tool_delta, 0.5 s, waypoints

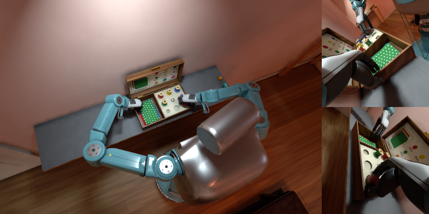R 255 1062 465, 2 100 7, -95 0 30, 45, tips 14 17 124, 21 77 125, 4 77 125. L -59 1070 419, 0 100 0, -91 0 -42, 23, tips 15 -28 124, 21 -66 126, 4 -66 126. Base. Camera 1136, 8 92 38, 100 -9 0

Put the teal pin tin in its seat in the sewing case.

R499500484500500499501t501499500i500500500m500500500 L500500500500500500499t500501500i500500500m500500500 B500500500
